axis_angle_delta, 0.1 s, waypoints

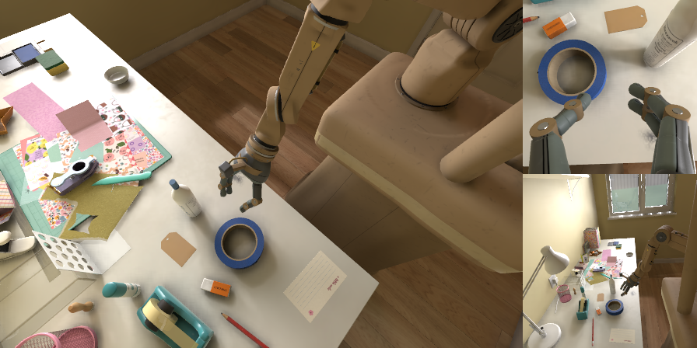R 213 404 84, 1 59 -81, 100 -1 0, 40, tips 0 -28 122, 10 26 123, -10 26 123. Camera 44 501 543, 33 -35 -88, -72 -70 1

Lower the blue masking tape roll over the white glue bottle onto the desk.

position: -1.2 2.3 -0.1; rotation: 0.02 0.03 -1.00 4.2; gripper: 3.9; thumb: 0.0 0.1 0.0; index: 0.0 0.0 0.0; middle: 0.0 0.0 0.0
